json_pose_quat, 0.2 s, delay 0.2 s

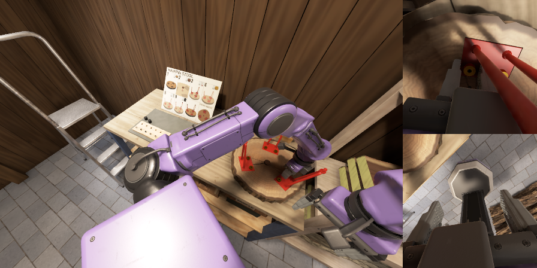R 356 -44 277, 0 0 -100, 0 -100 0, 94. L 586 85 59, 0 -3 -100, -100 1 0, 29. Base. Head 58 49. Camera 91 66 665, 35 56 -75, 85 -53 0
{"right": {"position": [0.356, -0.044, 0.277], "rotation": [0.000, -1.000, 0.001, 0.000], "gripper": 0.094}, "left": {"position": [0.586, 0.085, 0.059], "rotation": [0.011, 0.702, -0.712, 0.012], "gripper": 0.029}, "base": [0.000, 0.000, 0.000], "head": [1.013, 0.854]}

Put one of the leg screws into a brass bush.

{"left": {"position": [0.561, 0.137, 0.112], "rotation": [0.010, 0.767, -0.642, 0.008]}}
